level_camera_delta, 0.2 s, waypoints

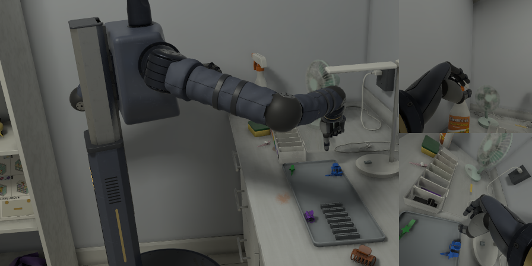R 362 677 1417, 0 100 0, 26 0 97, 14, tips 15 26 125, 16 66 125, 6 44 74, -10 41 66, -22 39 59. L 28 521 1758, 98 13 -16, -20 86 -48, 15, tips 15 -32 124, 21 -62 125, 4 -62 125, -13 -62 121, -28 -64 109. Base. Camera 753, -3 39 92, 100 8 0

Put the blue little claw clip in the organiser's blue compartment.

R515505440500473501501t500500500i500500500m500500500r500500499l500500500 L499500499500500500501t501500500m500500500r500500501l500500500 B500500499
